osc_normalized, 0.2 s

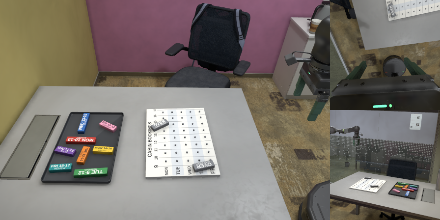R 696 191 450, 0 0 -100, 4 -100 0, 110. Base. Camera 1066 836 932, 6 -76 -64, -100 -9 1

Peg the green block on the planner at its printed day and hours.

[0.004, -0.004, -0.002, 0.000, 0.000, 0.000, -1.00, 0.176, -0.005, 0.006]
